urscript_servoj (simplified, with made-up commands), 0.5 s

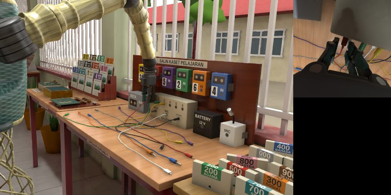R joints 118 7 22 76 -30 -48 40, 892 -122 119, 0 1 -100, -25 -97 -1, 28. Torso joints 689. Base. Camera -325 -1123 425, 76 63 -18, 64 -76 3
servoj([2.0554, 0.1241, 0.3769, 1.3315, -0.5232, -0.8350, 0.6936])
rq_move(190)
set_torso([0.689])
set_base([0.000, 0.000, 0.0000])

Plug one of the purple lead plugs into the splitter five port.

servoj([2.1433, 0.1322, 0.3957, 1.4678, -0.5542, -0.8091, 0.6232])
rq_move(117)
set_base([0.000, 0.000, -0.0001])
